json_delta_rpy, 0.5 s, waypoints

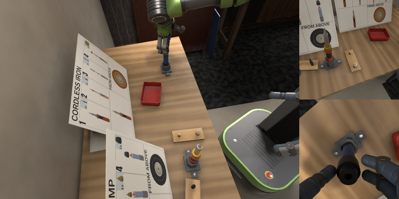R 424 -575 143, 1 1 -100, 81 58 1, 34, tips 0 -26 146, 12 25 147, -12 25 147. L 458 -58 289, 55 -61 -57, -75 -66 0, 126, tips 0 75 145, 12 -74 147, -12 -74 147. Camera 786 -54 682, -23 -50 -84, -84 53 -9

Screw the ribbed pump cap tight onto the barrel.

{"right": {"position": {"x": -0.5, "y": 0.3, "z": 1.1}, "rotation": {"roll": -0.2, "pitch": 0.3, "yaw": 72.4}, "thumb": {"thumb_x": 0.0, "thumb_y": -0.1, "thumb_z": 0.0}, "index": {"index_x": 0.0, "index_y": 0.1, "index_z": -0.1}, "middle": {"middle_x": 0.0, "middle_y": -0.1, "middle_z": -0.1}}, "left": {"position": {"x": 0.0, "y": -0.1, "z": 0.0}, "rotation": {"roll": -0.1, "pitch": 0.0, "yaw": 0.0}}}
